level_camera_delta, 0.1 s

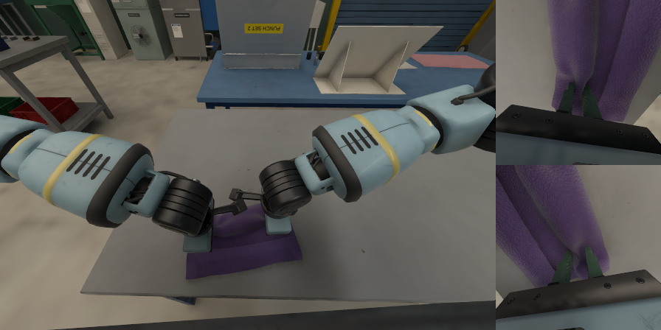R 59 450 212, -1 98 20, -6 -20 98, 25. L -99 450 177, -1 98 20, 5 20 -98, 17. Base. Head -3 48. Camera 474, 0 74 67, 100 0 0

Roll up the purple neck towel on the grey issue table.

R500502503505500500496 L499504500499500500494 B500500500
